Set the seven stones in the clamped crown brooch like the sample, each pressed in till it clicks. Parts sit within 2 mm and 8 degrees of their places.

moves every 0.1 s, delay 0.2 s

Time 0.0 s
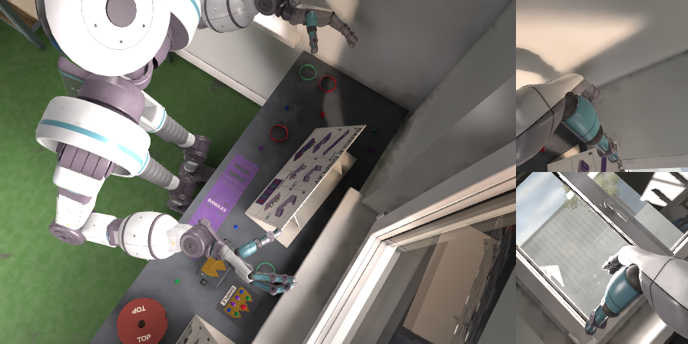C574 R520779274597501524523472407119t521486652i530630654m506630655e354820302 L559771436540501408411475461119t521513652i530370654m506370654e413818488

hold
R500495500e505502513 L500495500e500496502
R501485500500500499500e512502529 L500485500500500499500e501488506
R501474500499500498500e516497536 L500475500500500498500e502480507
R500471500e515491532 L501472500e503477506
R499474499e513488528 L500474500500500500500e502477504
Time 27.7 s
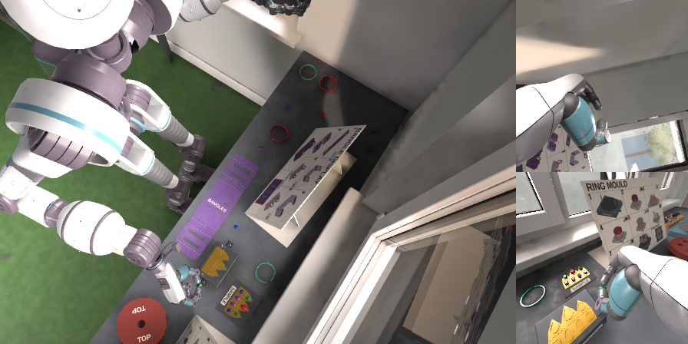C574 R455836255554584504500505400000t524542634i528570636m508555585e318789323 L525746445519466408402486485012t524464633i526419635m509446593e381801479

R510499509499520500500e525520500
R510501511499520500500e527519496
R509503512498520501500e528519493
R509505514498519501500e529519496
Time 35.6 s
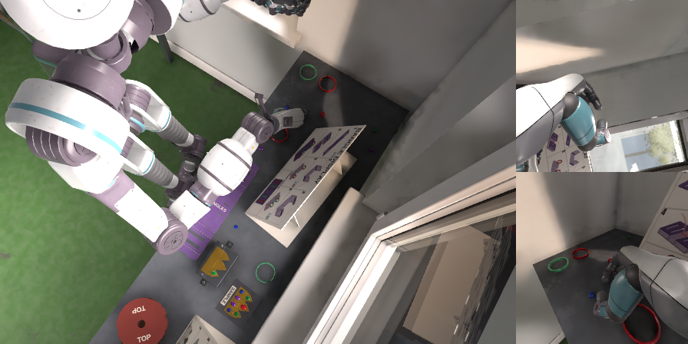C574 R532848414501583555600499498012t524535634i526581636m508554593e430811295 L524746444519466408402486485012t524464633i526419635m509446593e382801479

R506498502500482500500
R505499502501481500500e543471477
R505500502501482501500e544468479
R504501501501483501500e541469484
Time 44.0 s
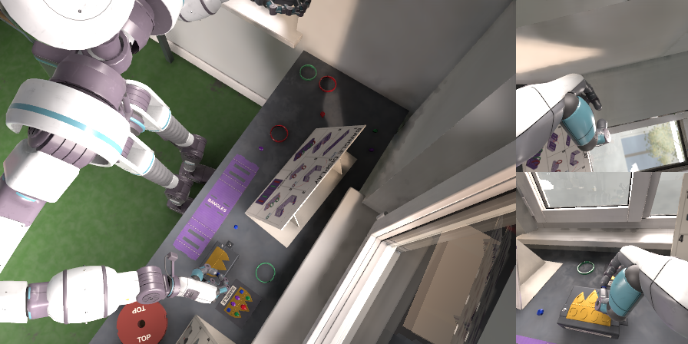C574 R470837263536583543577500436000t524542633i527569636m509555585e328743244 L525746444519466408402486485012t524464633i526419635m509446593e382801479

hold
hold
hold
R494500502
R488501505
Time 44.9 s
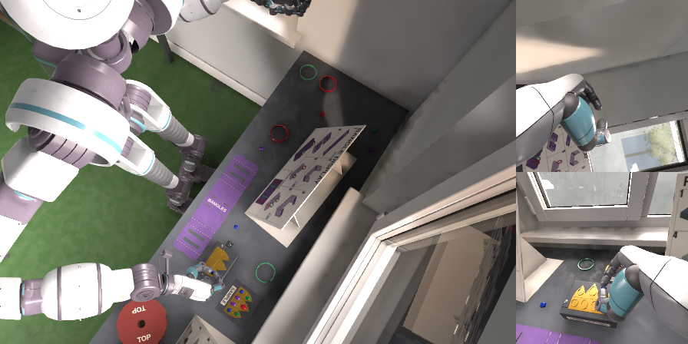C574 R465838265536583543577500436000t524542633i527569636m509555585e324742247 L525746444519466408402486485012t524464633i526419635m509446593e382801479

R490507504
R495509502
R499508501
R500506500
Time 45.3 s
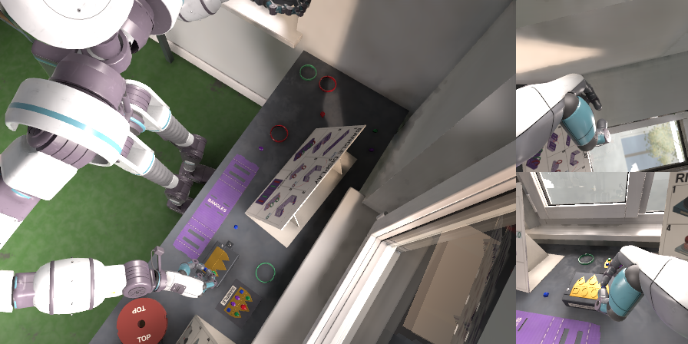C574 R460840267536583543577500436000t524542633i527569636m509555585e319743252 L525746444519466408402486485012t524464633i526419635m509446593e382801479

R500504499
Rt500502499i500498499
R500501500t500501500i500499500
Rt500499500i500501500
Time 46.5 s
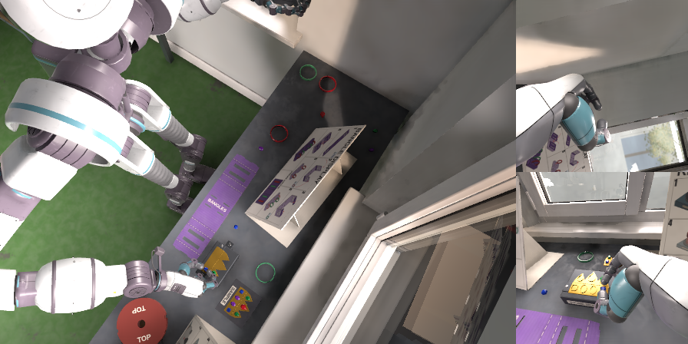C574 R459842267536583543577500436010t524536633i527577634m509554587e319744253 L525746444519466408402486485012t524464633i526419635m509446593e382801479

Rt500501500
R501500500i499505502m500500503
R500495502500501500500i499503502
R500489506500503499500i499501502
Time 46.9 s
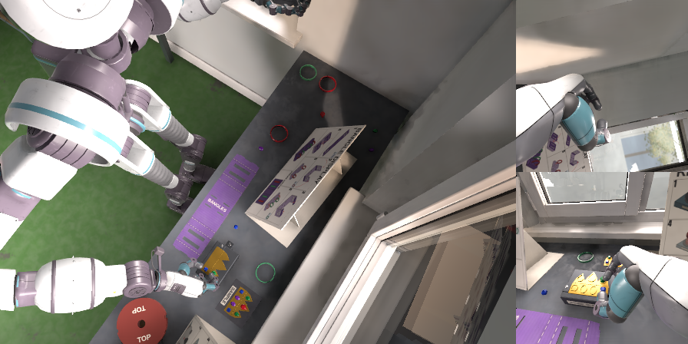C574 R459842267536583543577500436014t524535633i525585634m509554592e319744253 L525746444519466408402486485012t524464633i526419635m509446593e382801479

R504487517501504498500i500497501
R509488529501505497500i501494500e489527531
R514491540501505497500
R518491547502505496500
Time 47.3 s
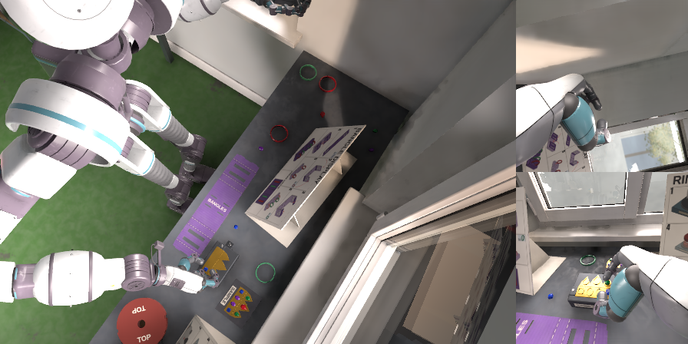C574 R461838272539582542574499433014t524535633i525585636m509554592e316746258 L525746444519466408402486485012t524464633i526419635m509446593e382801479

R521492550502505496500
R522493551501505496500e503549555
R523494551501504497500e508546553
R524495550501503497500e512544555
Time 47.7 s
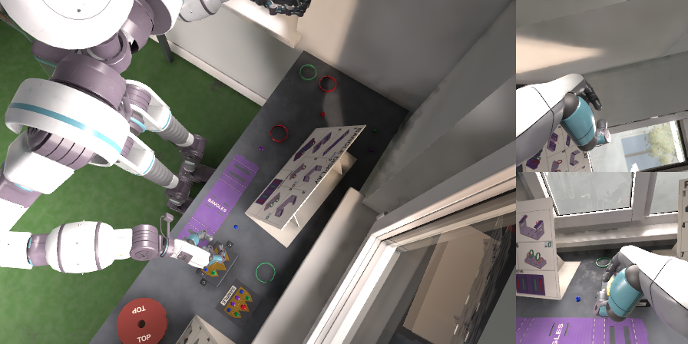C574 R469834292547579540568497427012t524535633i526582636m509554592e313765277 L525746444519466408402486485012t524464633i526419635m509446593e381801479

R525496549501503497500e516541557
R525498550502503498500e518538559
R526496549501503498500e521534558
R526498549501503498500e523529558
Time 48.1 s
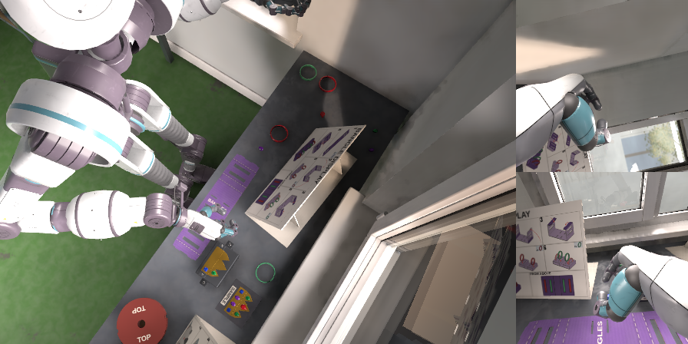C574 R481832316553576538564495423012t524535633i526581636m509554592e320788308 L525746444519466408402487485012t524464633i526419635m509446593e382801479

R528497548501503498500e526526548
R529498548501503498500e529523527
R529499547501502498500e532522509
R530499546501502498500e536522500
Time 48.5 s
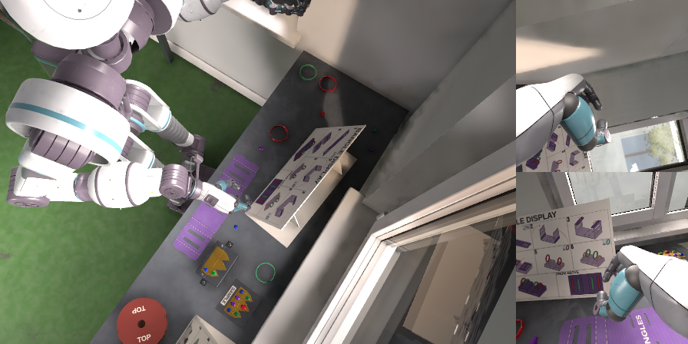C574 R492831336556574536560494420012t524535633i526581636m509554592e330799328 L525747445519466408402486485012t524464633i526419635m509446593e381801479

R530501546501503499500e541524496
R532499547e547524493
R532500547501502500500e552524490
R533499545500502499500e558523489
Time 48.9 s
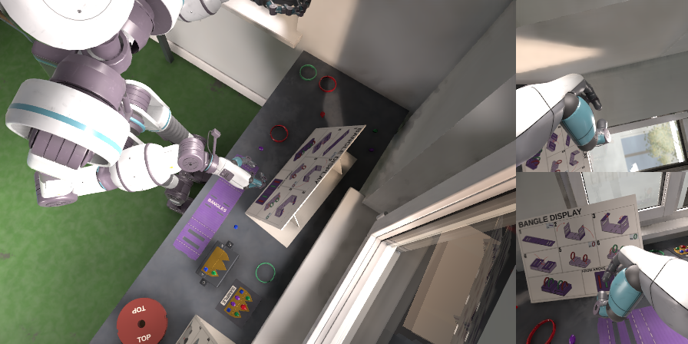C574 R505831356559573534556493418012t524535633i526581636m509554592e347809328 L525747444519466408402486485012t524464633i526419635m509446593e381801479

R533502544500502500500e562521489
R534501544501502500500e567518490
R535500544501502500500e564513503
R535502544500502501500e552509525
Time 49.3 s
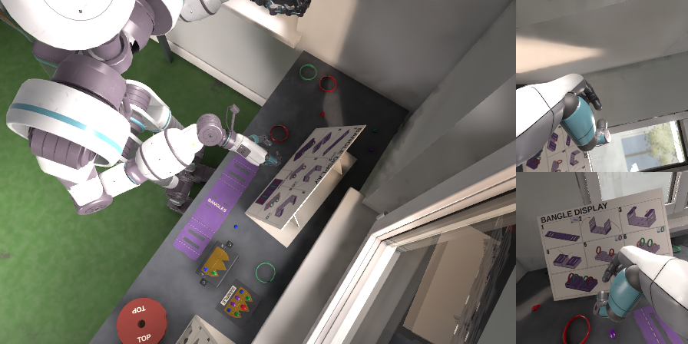C574 R520831375562572532553492415012t524535633i526581636m509554592e373818325 L525746444519466408402486485012t524464633i526419635m509446593e382801479

R536501544500502501500e551506529
R536502544500502501500e554504525
R538502541500502501500e553501526
R539503540501502502500e559497520
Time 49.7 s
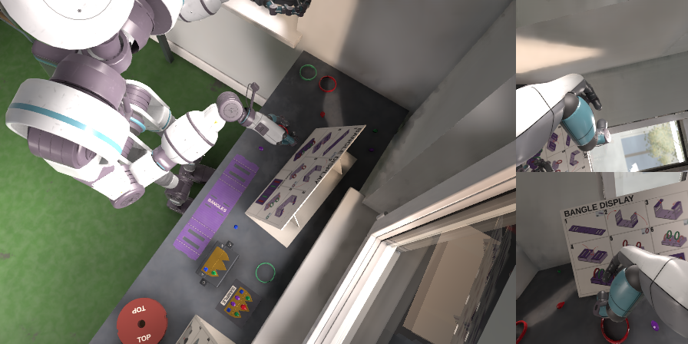C574 R535831393563572529549492413012t524535633i526581636m509554592e396821335 L525746445519466408402486485012t524464633i526419635m509446593e382801479

R541503539501502502500e571493507
R543504536500502502500e579487500
R545506532500502503500e580482500
R548506528500502504500e579476502
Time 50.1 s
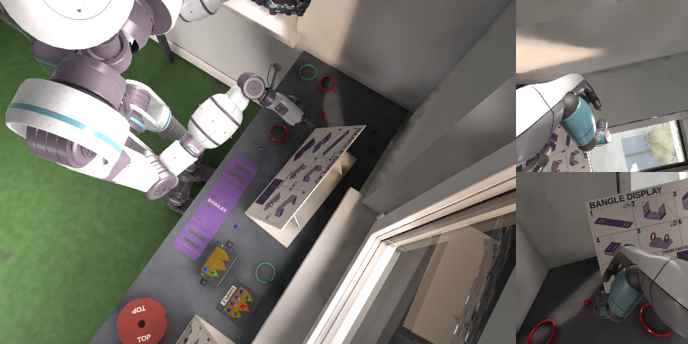C574 R552833410562573527546493412012t524535633i526581636m509554592e424818341 L525746444519466408402486485012t524464633i526419635m509446593e381801479

R550509521500502505500e576471503
R552509514500503505500e573466502
R553511504501503505500e568462499
R552513494501503505500e562460496
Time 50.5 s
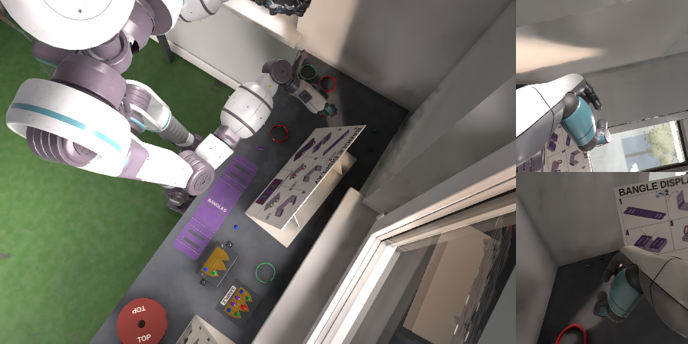C574 R570836419561576524543494410012t524535633i526581636m509554592e448810342 L525746444519466408402486485012t524464633i526419635m509446593e382801479

R550514483501503506500e555460492
R546515475500503506500e548461489
R540514468501503506500e542463485
R534512466501503505500e535466484
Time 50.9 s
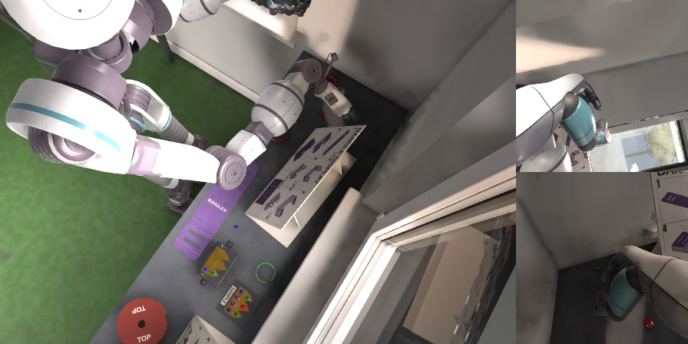C574 R594843414557580520537497407012t524535633i526581636m509554592e480790341 L525747444519466408402486485012t524464633i526419635m509446593e381801479

R525511469501504504500e526473488
R516508476500504503500e517481494
R508503487500503502500e509490498
Re504496499
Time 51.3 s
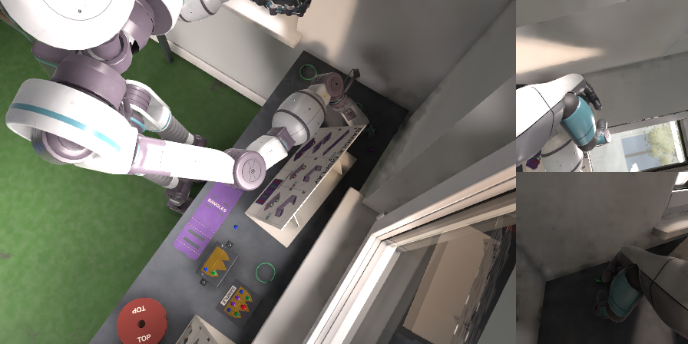C574 R604848402554582518532500405012t524535633i526581636m509554592e490780337 L525747444519466408402486485012t524464633i526419635m509446593e381801479

hold
hold
hold
hold
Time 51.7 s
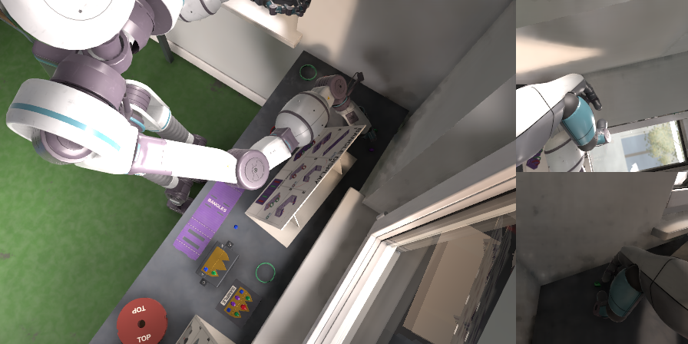C574 R606848400553583517531500405012t524535633i526581636m509554592e492777336 L525746444519466408402486485012t524464633i526419635m509446593e382801479

hold
hold
R509501495
R518503490500499500500
R520507490500498500500
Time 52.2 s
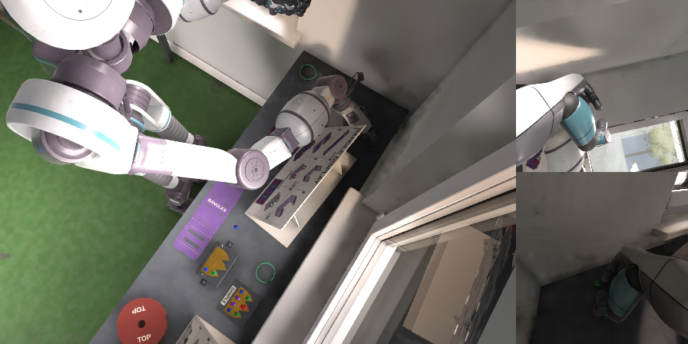C574 R607848399553583517531500405012t524535633i526581636m509554592e492777337 L525746444519466408402486485012t524464633i526419635m509446593e382801479

R515513493
R508515496500499500500
R502514499
R499508501
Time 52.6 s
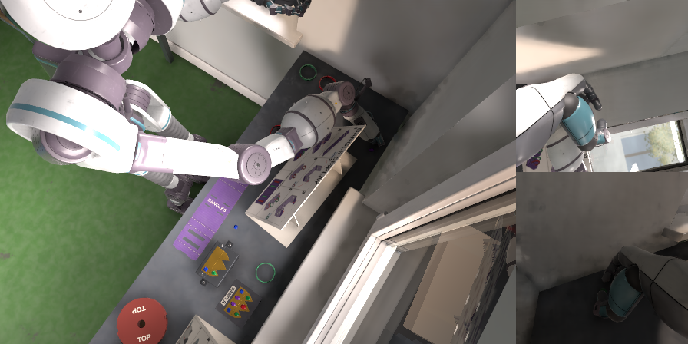C574 R613853396553583518533500405012t524535633i526581636m509554592e493775340 L525746444519466408402486485012t524464633i526419635m509446593e382801479

R499504500t500500499i500499500
Rt500498500i500498499
Ri500497499m500500497
Rt499499500m500499496
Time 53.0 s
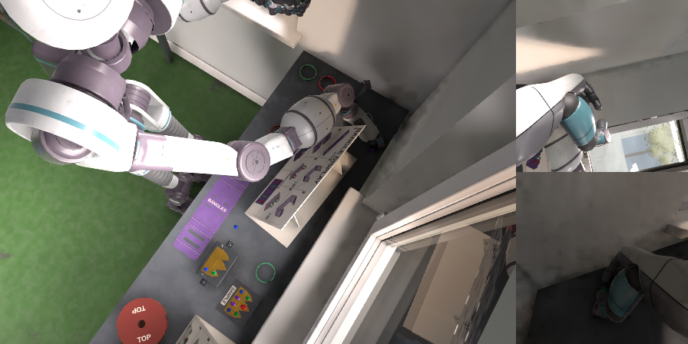C574 R613854396553583518533500406011t525536632i526581635m509554592e493775342 L524746444519466408402486485012t524464633i526419635m509446593e382801479

hold
Rt499500501m500500496
hold
Rt499501501i500498500
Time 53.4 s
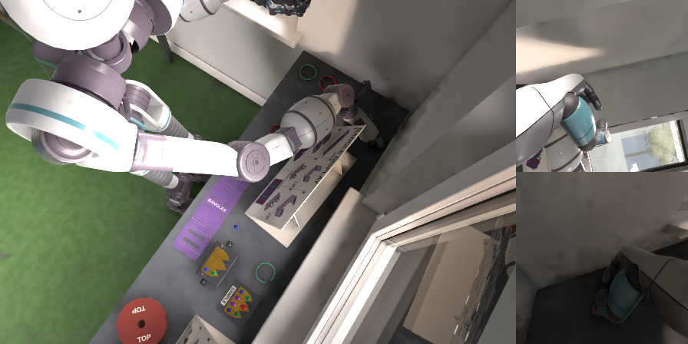C574 R613854396553583518533500405011t525536632i526579635m509554588e493775341 L524746444519466408402486485012t524464633i526419635m509446593e382801479

R499499501t499503500i501495499m500501497
R499496502t499504499i501495499m500500496
Ri501496499
Rt500504499i500497499m500500496
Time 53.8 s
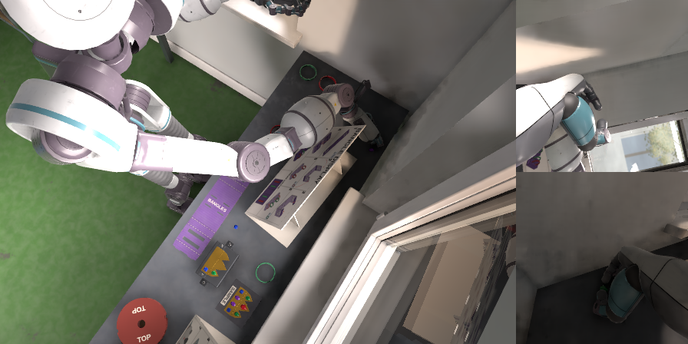C574 R613854396553583518533500406007t525538632i527576634m509555585e493776341 L525747444519466408402486485012t524464633i526419635m509446593e381801479

R499500500t500499502i500501502m500500510
Rt500502502i500498502
Rt500503502i500497502
Rt499505500i500496500
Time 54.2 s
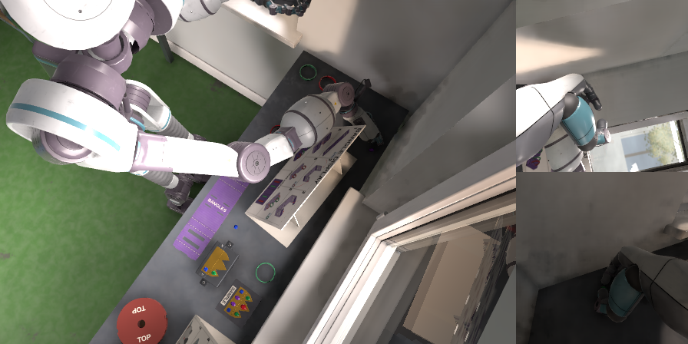C574 R613853397553583518533500406003t524540633i527574635m509554590e493776341 L525746444519466408402486485012t524464633i526419635m509446593e382801479

Rt499505500i500495500 L500500500
Rt500501499i500498499
Rt501503498i501496498m500500498
R501501499t501505497i501495496m500499496
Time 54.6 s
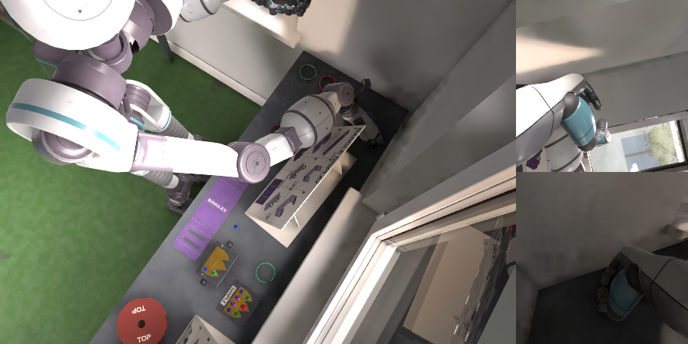C574 R613853397553583518533500406000t524543634i527571637m509554593e493776341 L525746444519466408402486485012t524464633i526419635m509446593e382801479

Ri501495497
Rt500507497i501494497m500500496
R501500500m500500496
Rt501507497m500500496
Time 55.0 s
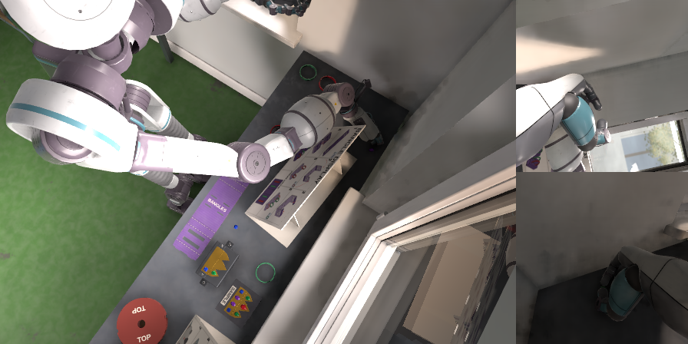C574 R613853396553583518533500406000t524543634i527571636m509554589e493776341 L525746444519466408402486485012t524464633i526419635m509446593e382801479

Rm500500496
hold
Rm500500496
hold
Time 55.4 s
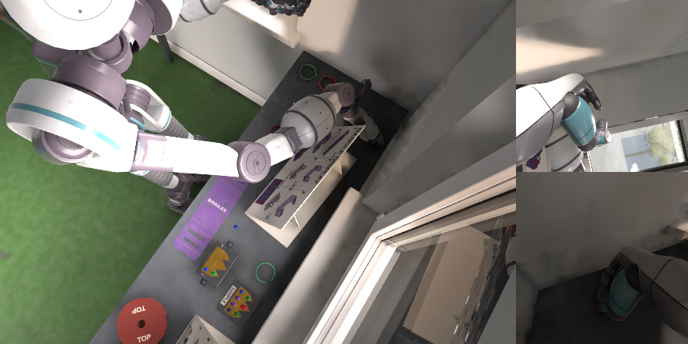C574 R613853396553583518533500406000t524543634i527571636m509554583e493775341 L525746444519466408402486485012t524464633i526419635m509446593e382801479

hold
R499491500500499500500t501506497m500501498
R497480501500497500500t501505498i501495498
R494467503500496500500t501504498m500502499e505496472
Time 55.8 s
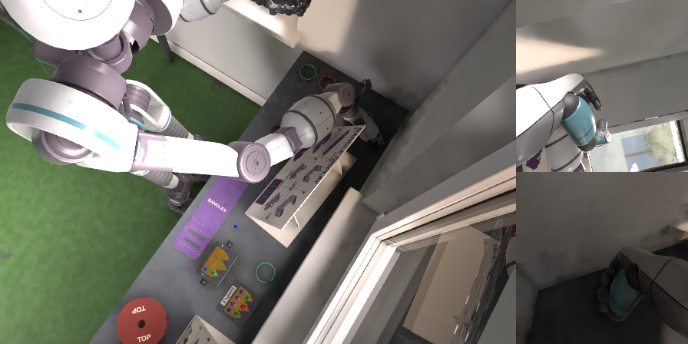C574 R613852396553583518533500406000t524543634i527571636m509554580e493776340 L525746444519466408402486485012t524464633i526419635m509446593e382801479

R491460504501495500500i501496498m500501500e511486466
R488452506501494500500m500500502e512482464
R487447507501494500500e510483468
R485447508501495501500t500503498i500497498m500499503e508487474
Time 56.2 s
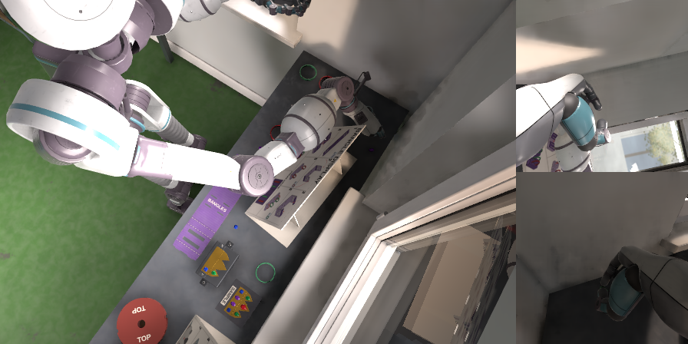C574 R610838398552582522538500408000t524543634i527571636m509556579e495773330 L525746444519466408402486485012t524464633i526419635m509446593e382801479

R485445507500495501500t500503499e512478475
R485444507500495500500m500500502e516470476
R485444507501495500500m500500502e514471479
R483447506501496501500e510478482
